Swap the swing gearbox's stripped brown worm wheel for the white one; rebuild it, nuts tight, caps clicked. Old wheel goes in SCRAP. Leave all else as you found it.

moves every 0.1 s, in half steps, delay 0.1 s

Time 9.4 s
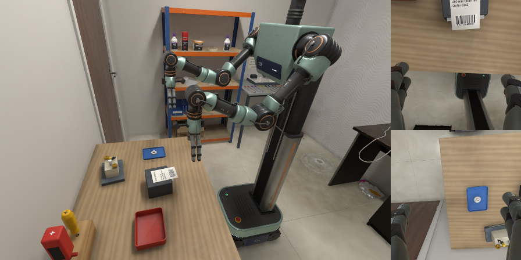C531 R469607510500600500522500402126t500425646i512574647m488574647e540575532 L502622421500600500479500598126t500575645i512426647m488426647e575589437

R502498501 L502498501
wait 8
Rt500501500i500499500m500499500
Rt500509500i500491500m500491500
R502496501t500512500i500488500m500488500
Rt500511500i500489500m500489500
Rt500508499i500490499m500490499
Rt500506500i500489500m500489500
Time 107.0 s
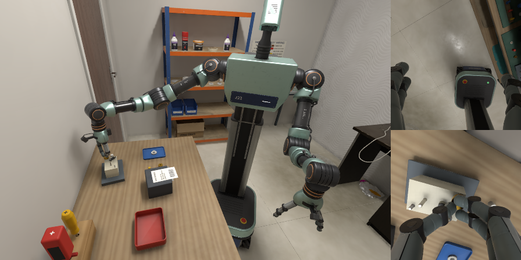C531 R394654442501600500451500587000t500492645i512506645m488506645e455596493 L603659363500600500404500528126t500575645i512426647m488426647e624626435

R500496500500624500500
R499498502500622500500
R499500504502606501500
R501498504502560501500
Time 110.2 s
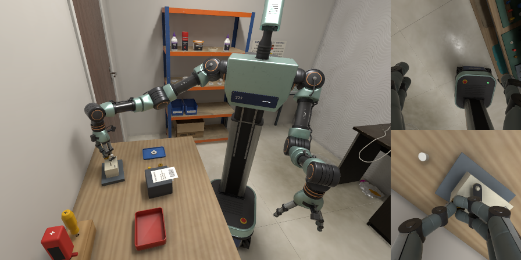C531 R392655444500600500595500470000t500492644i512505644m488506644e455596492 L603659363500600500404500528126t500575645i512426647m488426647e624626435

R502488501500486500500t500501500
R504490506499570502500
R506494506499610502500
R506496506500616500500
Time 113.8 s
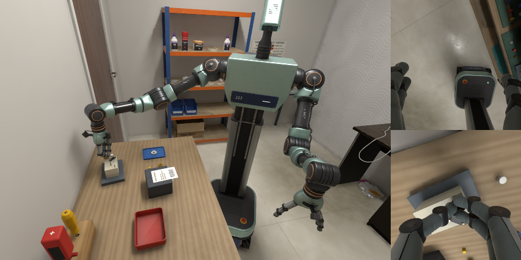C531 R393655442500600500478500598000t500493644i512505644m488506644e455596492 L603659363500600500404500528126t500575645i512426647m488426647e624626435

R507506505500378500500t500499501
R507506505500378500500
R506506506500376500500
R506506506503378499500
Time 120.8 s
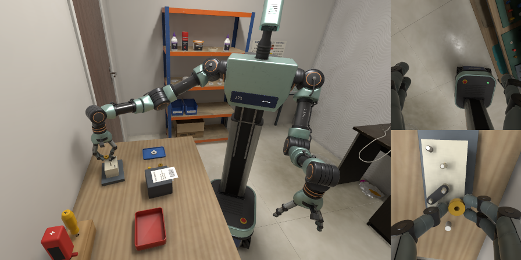C531 R393657443501600500411500455019t500482646i512517647m488517647e456597493 L603659363500600500404500528126t500575645i512426647m488426647e624626435

Rt500501500i500495500m500495500
Rt500502499i500498499m500498499
Rt500506497i500496498m500496498
Rt500511496i500494497m500494497
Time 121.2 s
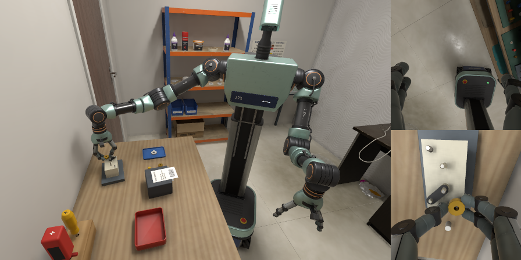C531 R393657444500600500411500455017t500482645i512516647m488515647e456597493 L603659363500600500404500528126t500575645i512426647m488426647e624626435

Rt500512496i500492497m500493497
Rm500493497
Rt500510496
hold
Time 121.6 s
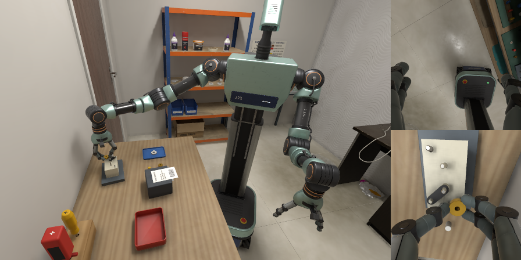C531 R393657444501600500411500455015t500484645i512515646m488515646e456597494 L603659363500600500404500528126t500575645i512426647m488426647e624626435

hold
R501496503499466502500
R501496503499430502500
R501496503500412500500
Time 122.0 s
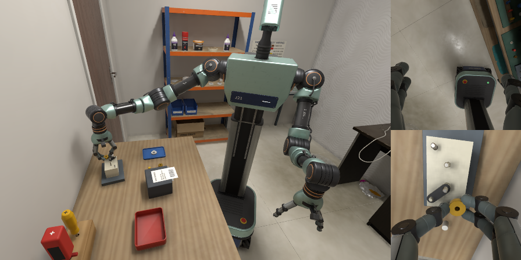C531 R393657444500600500424500435015t500484645i512515646m488515646e456597494 L603659363500600500404500528126t500575645i512426647m488426647e624626435

R501496503500412500500
R501496503500416500500
R501494503500424500500
R504492501500450500500
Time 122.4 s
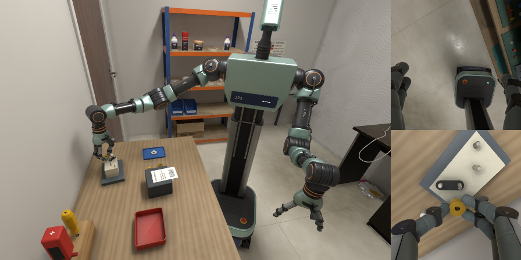C531 R393657444501600500475500403014t500484645i512515646m488515646e455597493 L603659363500600500404500528126t500575645i512426647m488426647e624626435

R504492501
hold
hold
hold
R504476501
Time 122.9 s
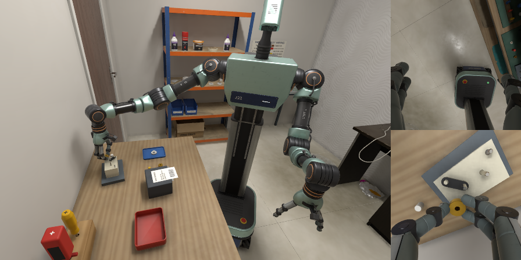C531 R393656444501600500482500402014t500484645i512515646m488515646e455597493 L603659363500600500404500528126t500575645i512426647m488426647e624626435

R508456503
R527456508499500502500
R553472513
R579490518
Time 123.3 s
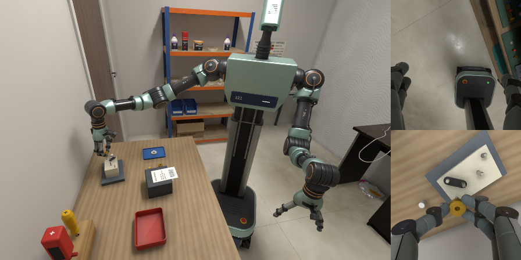C531 R396650444500600500482500402014t500484645i512515646m488515646e454597502 L603659363500600500404500528126t500575645i512426647m488426647e624626435

R597502520
R608514519
R608520519
R608524519
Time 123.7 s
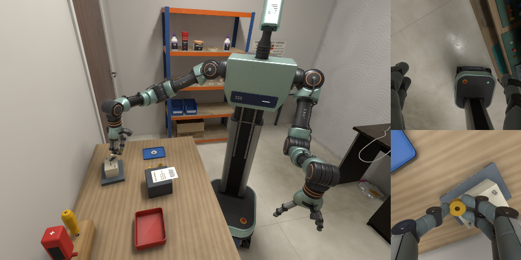C531 R416651448499600500482500402014t500484645i512515646m488515646e453595521 L603659363500600500404500528126t500575645i512426647m488426647e624626435

R608526519
R605528521
R605528521
R603530520
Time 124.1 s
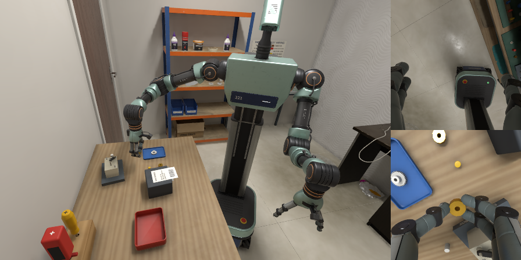C531 R438658452499600500482500402014t500484645i512515646m488515646e452590530 L603659363500600500404500528126t500575645i512426647m488426647e624626435

R601530519
R601530519
R600530519501500498500
R589530517
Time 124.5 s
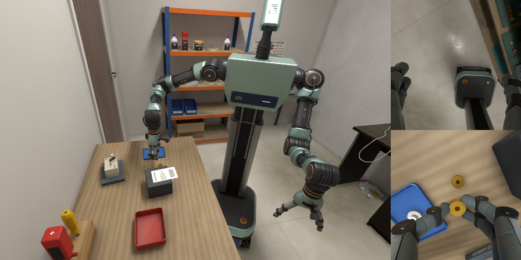C531 R459664455499600500482500402014t500484645i512515646m488515646e458598535 L603659363500600500404500528126t500575645i512426647m488426647e624626435

R574528514
R550524509
R531524507
R518526504
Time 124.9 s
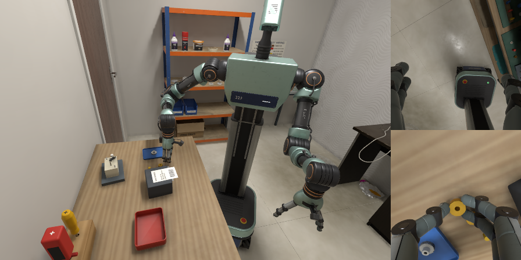C531 R472671457500600500482500402014t500484645i512515646m488515646e469612537 L603659363500600500404500528126t500575645i512426647m488426647e624626435

R508526503
R502516501
hold
R501498503
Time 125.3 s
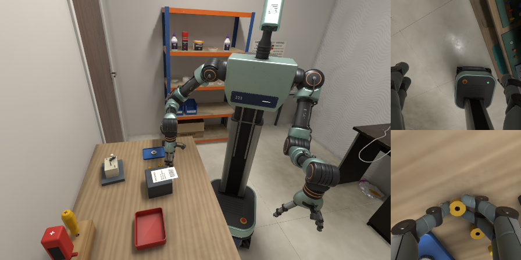C531 R473675458500600500482500402014t500484645i512515646m488515646e473616537 L603659363500600500404500528126t500575645i512426647m488426647e624626435

hold
Rt500507498i500493498m500495499
Rt500502499i500498499m500498499
Rt500499500i500501500m500501500
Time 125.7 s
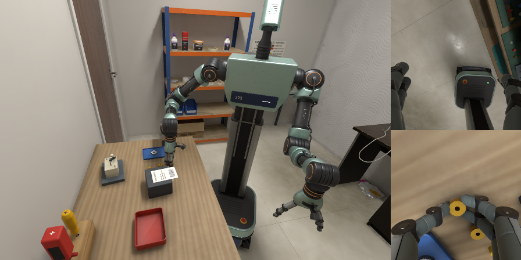C531 R473675458500600500482500402015t500484645i512516646m488515646e473615537 L603659363500600500404500528126t500575645i512426647m488426647e624626435

Rt500498500i500502500m500502500
Rt500497500i500503500m500503500
Ri500503500m500503500
hold
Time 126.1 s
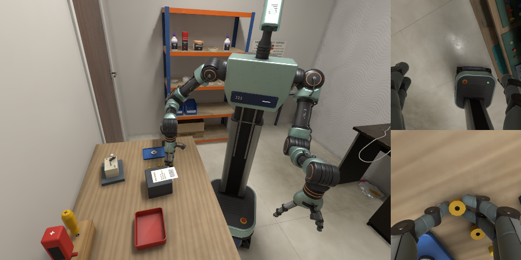C531 R473675458500600500482500402021t500481645i512518647m488518646e473615537 L603659363500600500404500528126t500575645i512426647m488426647e624626435

Rt500499500i500502500
Rt500499500m500502500
Rt500499500
R502496501t500499500
R502486501t500499500
R500474500
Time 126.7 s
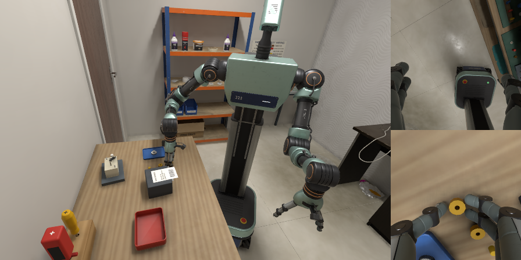C531 R473675458500600500482500402025t500479645i512521647m488521646e472615537 L603659363500600500404500528126t500575645i512426647m488426647e624626435

R488464498500504500500
R472460494500510500500
R459466490500520500500
R450470486500530500500
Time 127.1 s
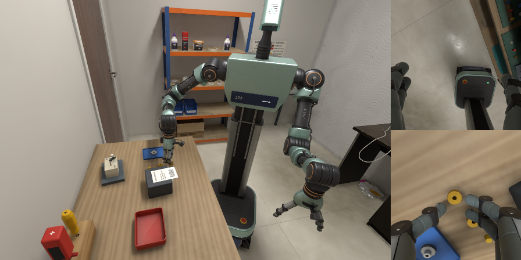C531 R469668457500600500477500403026t500478645i512521647m488521646e463606536 L603659363500600500404500528126t500575645i512426647m488426647e624626435

R440474483500534500500
R434472483500536500500
R433472480498536499500
R435474481499536502500
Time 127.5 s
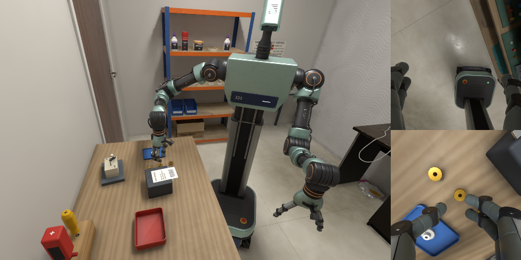C531 R456663453501600500454501411026t500478645i512521647m488521646e457598532 L603659363500600500404500528126t500575645i512426647m488426647e624626435

R432476482499536502500
R432476482500536500500
R428476481500534500500
R427476478499532502500
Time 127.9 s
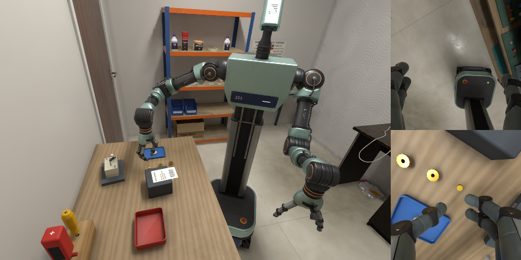C531 R441658448501600500432501426026t500478645i512521647m488521646e455598526 L603659363500600500404500528126t500575645i512426647m488426647e624626435

R415474476499532502500
R408474473499530502500
R404476472499528502500
R406478473499528502500
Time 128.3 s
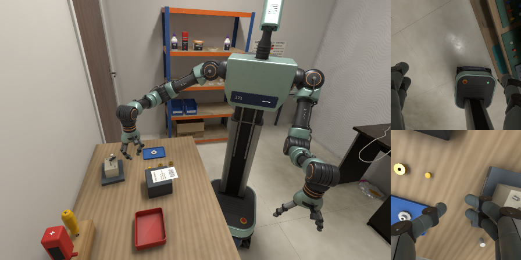C531 R422653443501600500417501444026t500478645i512521647m488521646e456602513 L603659363500600500404500528126t500575645i512426647m488426647e624626435

R411482475501528503500
R417486477501528503500
R440498483501518503500
R462508488501508504500
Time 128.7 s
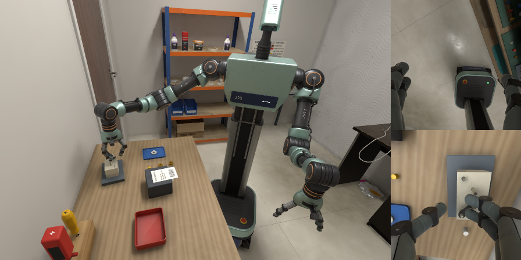C531 R404650437502600500408501461026t500478645i512521647m488521646e457600495 L603659363500600500404500528126t500575645i512426647m488426647e624626435

R482508496
R497502501499500502500
hold
hold
